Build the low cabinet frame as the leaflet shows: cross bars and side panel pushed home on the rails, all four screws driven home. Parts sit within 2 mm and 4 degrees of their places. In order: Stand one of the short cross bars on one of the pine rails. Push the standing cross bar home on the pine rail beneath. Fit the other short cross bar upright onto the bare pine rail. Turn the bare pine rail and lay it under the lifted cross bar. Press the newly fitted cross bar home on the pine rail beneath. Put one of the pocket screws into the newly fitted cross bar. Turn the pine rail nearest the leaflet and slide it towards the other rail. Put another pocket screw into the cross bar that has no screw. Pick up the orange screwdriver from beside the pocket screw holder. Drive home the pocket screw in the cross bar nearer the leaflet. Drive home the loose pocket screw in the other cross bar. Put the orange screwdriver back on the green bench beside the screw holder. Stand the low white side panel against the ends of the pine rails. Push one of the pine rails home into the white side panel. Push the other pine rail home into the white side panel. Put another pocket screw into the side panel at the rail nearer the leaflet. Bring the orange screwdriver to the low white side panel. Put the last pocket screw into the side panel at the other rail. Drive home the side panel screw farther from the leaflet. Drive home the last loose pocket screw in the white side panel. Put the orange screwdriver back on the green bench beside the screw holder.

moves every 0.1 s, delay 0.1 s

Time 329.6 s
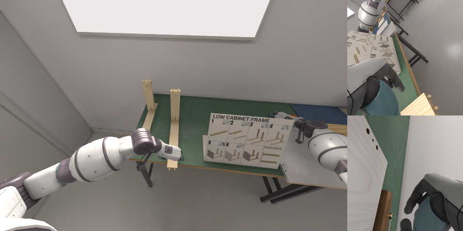C546 R693666409545554571421488560003t524541633i527575635m508554593e645606259 L497664326502597526400500506049t521489653i522395655m508446593e367618273 E502546

R500511500 L499521497500499500500
R499516500 L499527497
R500514500 L499525499
R500513500 L500521500e501503496
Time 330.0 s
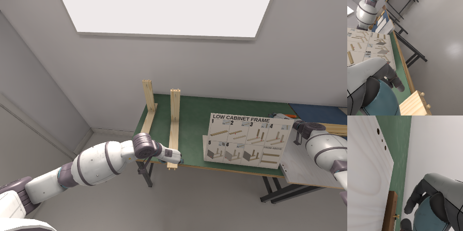C546 R693671409545554571421487560003t524541633i527575635m508554593e643608261 L497671325501597526400500505049t521489653i522395655m508446593e367620270 E502546

R500513499 L500519500
R500510500 L500513500
R500508500 L500510500
R500506500
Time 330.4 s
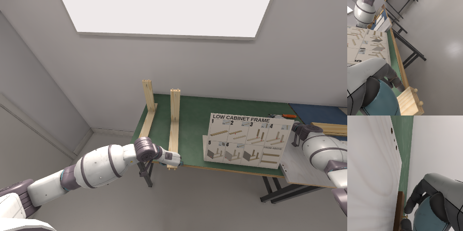C546 R693675409545554571421487560003t524541633i527575635m508554593e640610263 L496678325501597526400500505049t521489653i522395655m508446593e368622269 E502546

R501505499
hold
R500504500 L501500500
hold
hold
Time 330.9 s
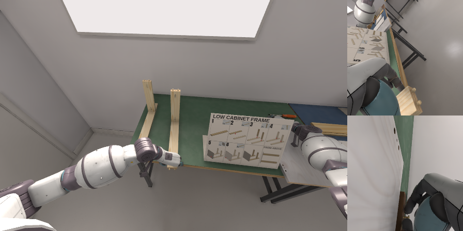C546 R693676409545554571421487560002t523542633i527575635m508554593e639610264 L497679326502597526400500505049t521489653i522395655m508446593e368622268 E502546

Rt503499501
hold
Ri499500501
L501499501
Rt504499502
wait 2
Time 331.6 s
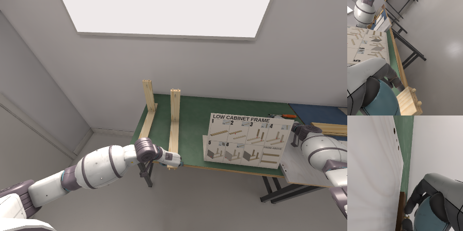C546 R693676409545554571421488560002t523542633i526575636m509554593e639610264 L497679325502597526400500505049t521489653i522395655m508446593e368622269 E502546

R500502500t505499502
R500501500t503501501i500497499
R501501500t501505500i501494499
hold
Ri500495500
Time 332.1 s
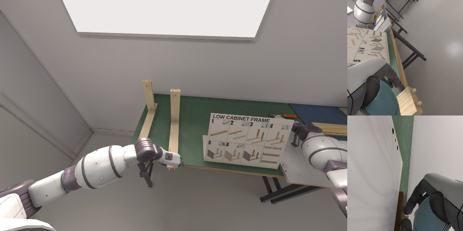C546 R693675409545554571421488560000t524543634i527573635m509554593e640610263 L497679325502597526400500505049t521489653i522395655m508446593e368622268 E502546

Rt501503500i501495500
R500501500t500503500
Rt500504500
Rt500501500i500499500
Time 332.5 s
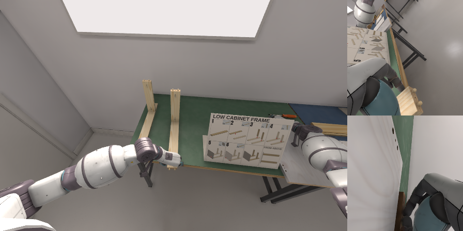C546 R693675409545554571421487560000t524547634i528567636m509554593e640610264 L497679325502597526400500505049t521489653i522395655m508446593e368622268 E502546

Rt500501499i500497499m500500499
Rt501502498i501496498m500499496
Ri501496498 L500500501
Rt501503498i501496498m500500496
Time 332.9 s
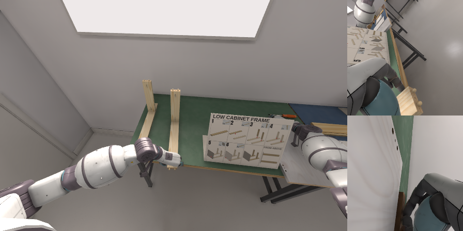C546 R692675409545554571421487560000t524548634i528567636m509554592e640610264 L497679325502597526400500505049t521489653i522395655m508446593e368622268 E502546

Rm500500496
Rm500500496
Rm500500496
Rm500500496
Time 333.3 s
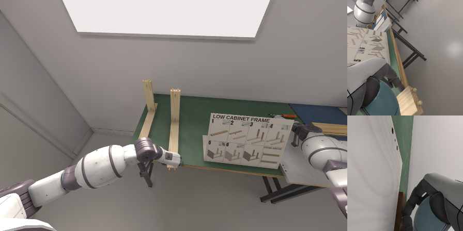C546 R692675409545554571421487560000t524548633i528567636m509554587e640610264 L497679326502597526400500505049t521489653i522395655m508446593e368622268 E502546

R501501499
R502499500m500501497 L500502500
R502497500 Lt500496500i500503500
R502494501 Lt500494500i500504500
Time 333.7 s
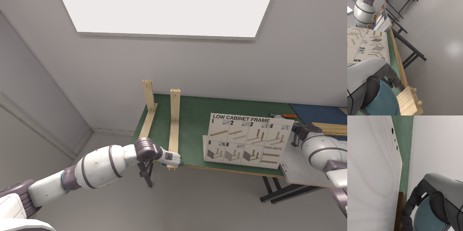C546 R693675409545554571421487560000t524548633i528567636m509554582e640610263 L497679326502597526400500505049t521489653i522395655m508446593e368622268 E502546

R502491501 Li500504500
R502490502 Lt500495500i500504500
R501489502t500502499i500498499 Lt500496500i500504500
R501488502m500500501e508491497 Lt500496500i500505500
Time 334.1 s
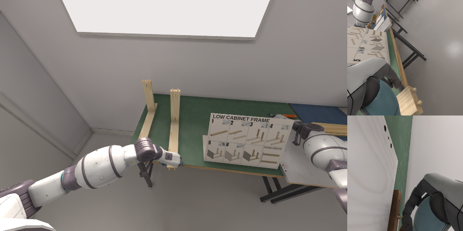C546 R693672410545554571421488560000t525549633i528565635m509555581e641609263 L497679326502597526400500505041t521484653i522399655m508446593e368622268 E502546

R501484501 Lt500497500i500505500
R501479501t500503499i500497499 Lt500497500i500499500
R500481500m500500499 Lt500501500i500501500
Lt501491499i501510499m500500498
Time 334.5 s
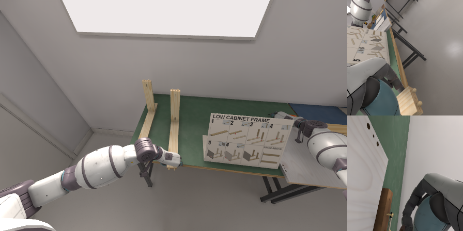C546 R693666410545554571421488560000t525549633i528565635m509555582e644605261 L497679325502597526400500505036t521481653i522403655m508446593e368622268 E502546

Rt500501499i500498499 Lt501481497i502521497m500501496
Rm500500501 Lt502474495i503526495
Rt500502499m500500503 Lm500500496
Rt500502499i500499499 Lt502473495i504526495m500500496
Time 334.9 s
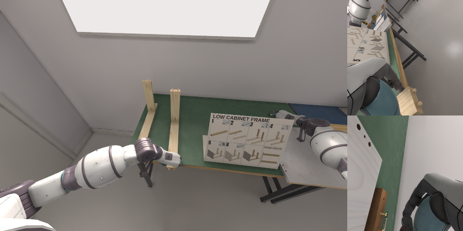C546 R694663410545554571421488560000t524548633i528565635m509555581e646604260 L497679325502597526400500505033t521479653i521405655m508446589e368622268 E502546

Rm500500503 Lm500500496
R500499500 L500500499m500500496
Lm500500496
R501500499
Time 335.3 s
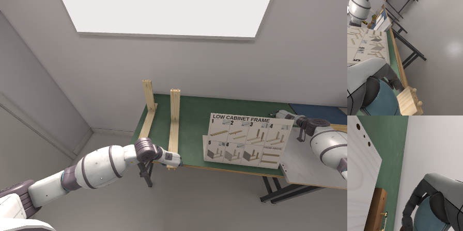C546 R694663410545554571421488560000t524548633i528565635m509555585e646604260 L497679326501597526400500505033t522479653i522405655m508446585e368623268 E502546

Lm500500496
hold
hold
R499500498t500501499 Lm500498498
